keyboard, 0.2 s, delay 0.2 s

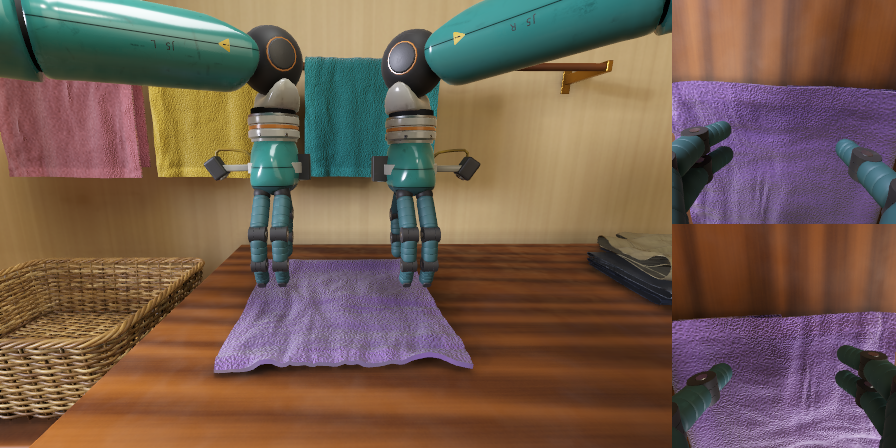R 92 129 390, 1 100 0, 1 0 -100, 88, tips 0 -53 146, 12 52 146, -12 52 146. L -72 128 386, 1 100 0, 0 0 100, 87, tips 0 53 145, 12 -52 147, -12 -51 146. Base. Head 0 12. Camera 975, 0 21 98, 100 0 0

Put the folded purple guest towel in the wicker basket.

R> f8 i1 L> f8
